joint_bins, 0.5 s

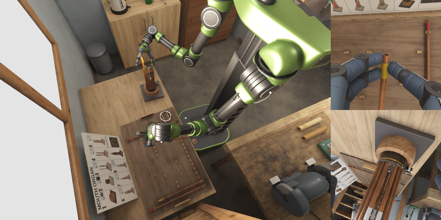R joints 49 7 101 73 -95 144, 464 -377 936, 18 66 -73, -90 -19 -39, 126, tips 0 -75 146, 12 74 147, -12 74 147. L joints 6 15 114 37 -108 94, 590 224 989, 37 13 -92, 2 -99 -13, 4, tips 0 10 145, 12 -11 146, -12 -11 146. Torso joints 626. Base. Camera 559 502 1911, -12 -43 -90, -96 28 0

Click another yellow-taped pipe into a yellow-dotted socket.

128 128 128 128 128 128 255 128 128 128 128 128 128 128 128 128 84 118 173 118 142 149 0 128 128 128 128 128 128 128 128 128 128 128 128 128
